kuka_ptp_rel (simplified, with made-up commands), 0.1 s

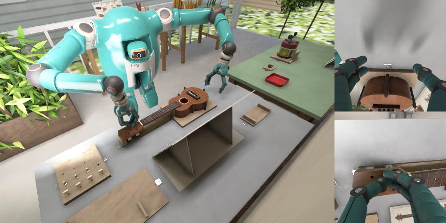R joints 68 64 -59 104 86 -83 -42, 449 -222 80, -2 11 -99, -8 99 11, 0, tips 0 -3 143, 12 -5 141, -12 1 144. L joints 63 84 -69 101 -75 62 28, 426 344 56, 1 -28 -96, 100 5 -1, 89, tips 0 54 145, 12 -53 147, -12 -53 147. Torso joints 478. Base. Camera 995 -347 646, -63 38 -68, 54 84 -3

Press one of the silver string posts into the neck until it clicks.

R: SET_thumb({thumb_x 0.0, thumb_y -8.1, thumb_z 2.7})
R: SET_index({index_x 0.0, index_y 6.7, index_z 1.8})
R: SET_middle({middle_x 0.0, middle_y 7.0, middle_z 2.2})
L: GRIP(89.3)
